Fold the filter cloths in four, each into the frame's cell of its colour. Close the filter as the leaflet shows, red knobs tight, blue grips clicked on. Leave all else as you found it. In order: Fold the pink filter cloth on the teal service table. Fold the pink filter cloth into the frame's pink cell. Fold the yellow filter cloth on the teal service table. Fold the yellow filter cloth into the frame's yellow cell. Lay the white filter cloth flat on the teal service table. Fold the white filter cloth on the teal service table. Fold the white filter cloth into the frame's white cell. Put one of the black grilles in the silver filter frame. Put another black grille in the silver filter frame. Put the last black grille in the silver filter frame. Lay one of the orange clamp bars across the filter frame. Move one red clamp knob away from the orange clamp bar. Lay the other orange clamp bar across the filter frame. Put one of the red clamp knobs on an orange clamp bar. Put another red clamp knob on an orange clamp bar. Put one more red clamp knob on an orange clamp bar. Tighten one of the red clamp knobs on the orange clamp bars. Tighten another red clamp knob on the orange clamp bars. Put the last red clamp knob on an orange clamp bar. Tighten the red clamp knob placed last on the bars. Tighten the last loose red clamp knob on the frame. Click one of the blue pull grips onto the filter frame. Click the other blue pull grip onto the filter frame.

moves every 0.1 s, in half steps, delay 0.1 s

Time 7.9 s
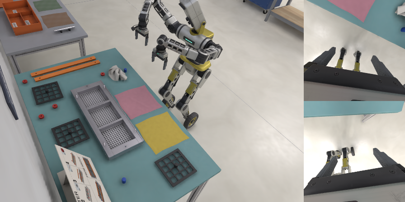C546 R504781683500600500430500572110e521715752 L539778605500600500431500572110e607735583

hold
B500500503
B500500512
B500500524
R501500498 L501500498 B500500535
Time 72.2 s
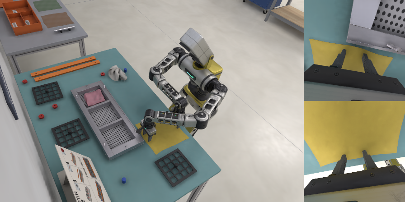C546 R571817496500600500445500584049e532758556 L523817467500600500445500584049e595756460

R501512498 L500512500
R500508500 L500508500
hold
hold
R500502500500500500490 L500506500500500500490
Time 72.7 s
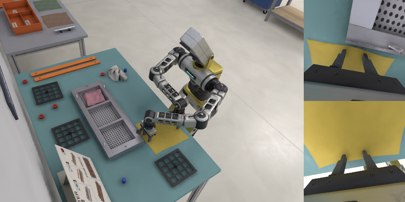C546 R571819496500600500445500584049e532758556 L523818467500600500445500584049e595757460

R500502500500500500490 L500506500500500500490
R500502500500500500494
R500502500500500500504 L501506498501500498503
R500502500500500500492 L501506498501500498494
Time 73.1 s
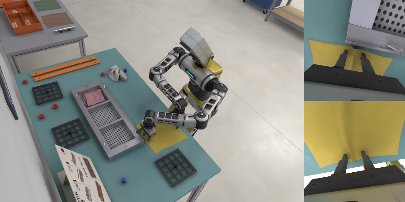C546 R571819496500600500445500584043e532758556 L523818467499600500445500584042e595757461

R498502499500500500490 L500506500500500500490
hold
R500502500500500500503 L501506498501500498503
R500502500500500500494 L501506498501500498494
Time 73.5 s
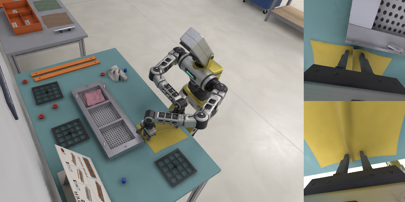C546 R571819496500600500445500584033e532758556 L523818467499600500445500584033e595757461

R500502500500500500490 L500506500500500500490
R500502500500500500490
R500502500500500500503 L501506498500500500503
R498502499501500498494 L501506498501500498494
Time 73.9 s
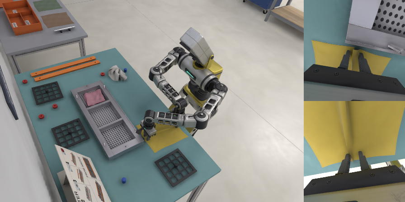C546 R571819496500600499445501584029e532758556 L523818467499600500445500584027e595757460

R498502499501500498490 L501506498501500498490
R500502500
R500502500500500500503 L500506500500500500503
hold
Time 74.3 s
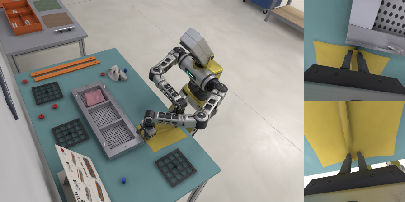C546 R571819496501600500445501584021e532759556 L523818467500600500445500584019e595757461

hold
R500502500500500500490 L501506498500500500490
R500502500500500500490 L501506498500500500490
hold
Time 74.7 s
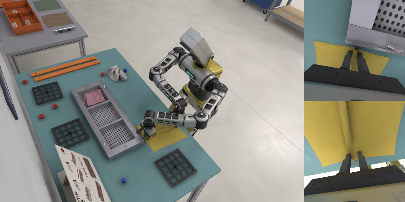C546 R571819496501600500445501584013e532759556 L523818467499600500445500584012e595757460

hold
R500502500502500501495 L500506500499500497496
hold
R499502502500500500500
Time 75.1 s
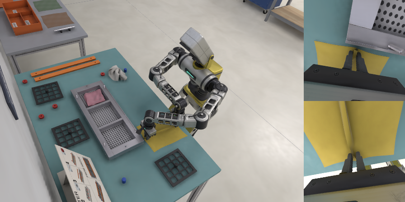C546 R571819496500600500445500584006e532759556 L523818467500600500445500584011e595757461

R499502502500500500503
hold
R500502500500500500495 L501506498500500500495
hold
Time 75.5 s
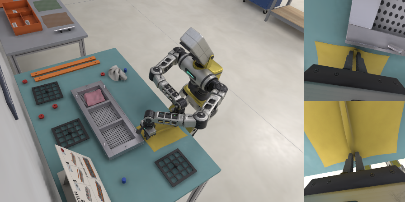C546 R571819496500600500445500584004e532759556 L523818467500600500445500584010e595757461

hold
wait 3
R501492498 L502496497
R502482497 L505486496
R503470495 L505472496
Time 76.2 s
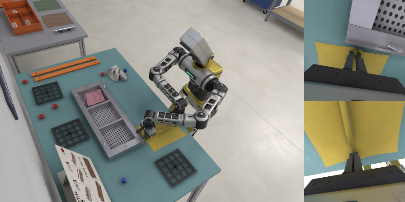C546 R571817496500600500445500584002e532758556 L524818467500600500445500584010e595756460

R505464496 L505462496
R505462496 L505460496
R505462496 L506460494
R505462496 L506462494
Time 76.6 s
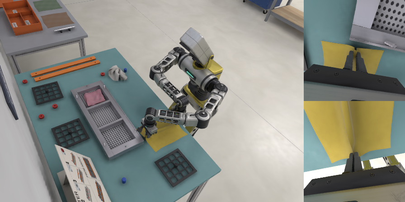C546 R572810495500600500445500584002e533754555 L525810466500600500445500584010e597753460

R505462496 L506462494
R505462496 L506462494
R505462496e508474498 L506462494
R505462496 L505462496
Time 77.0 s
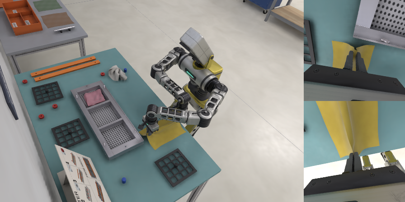C546 R574801494500600500445500584002e535749554 L526802465500600500445500584010e598749459

R505462496 L505462496
R505462496 L504462493
R505462496 L506464494
R505462496 L506462494
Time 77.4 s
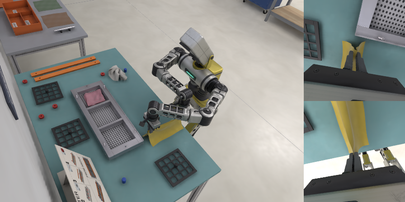C546 R575793493500600500445500584002e537745554 L527793464500600500445500584010e599745459

R505464496 L505464496
R504472498 L503472495e502480504
R503482499 L502482497
R501492498 L501490498
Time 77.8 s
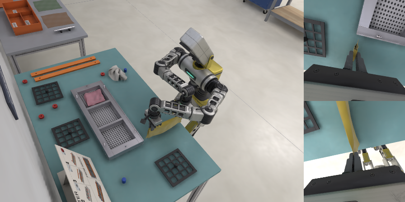C546 R575786492500600500445500584002e539742553 L528787463500600500445500584010e600742460

hold
R500500500
hold
hold
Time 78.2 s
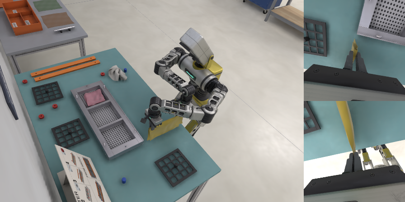C546 R576785492500600500445500584002e539742553 L528786462500600500445500584010e600742460

hold
hold
hold
hold
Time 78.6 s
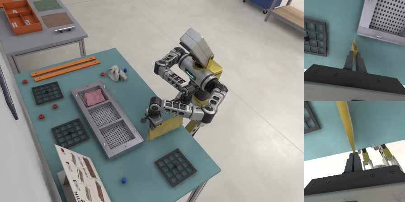C546 R576785492500600500445500584002e539742553 L528786462500600500445500584010e600742460

hold
R497504505497500498500 L496504507498500499500
R492508512495500497500 L491510513495500497500
R488514518492500495500 L488514518492500495500
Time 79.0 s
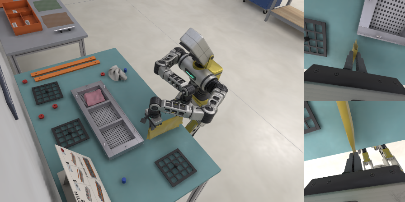C546 R575786493501600498445502584002e536743555 L528786463501600499445501583010e598742461

R486516522491500492500 L487516520490500493500
R485518524491500492500 L486516522488500492500
R486518522490500493500e457510534 L486518522488500492500
R487518520490500493500 L486518522490500493500
